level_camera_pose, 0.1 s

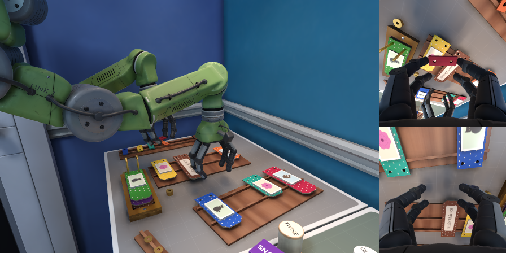R 50 328 600, -1 100 0, -90 -1 -44, 64, tips 18 -40 147, 18 40 146, -18 40 147, -18 -40 146. L -110 276 735, 18 98 -12, 60 -1 80, 53, tips 18 34 147, 18 -35 147, -18 -31 146, -18 31 146. Base. Camera 386, -2 31 95, 100 5 0
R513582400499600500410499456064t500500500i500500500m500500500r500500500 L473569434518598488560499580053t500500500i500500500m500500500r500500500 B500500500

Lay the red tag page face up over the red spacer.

R528582400500600501411501455065 L466567424514598485575500567038t500498500i500503500r500501500
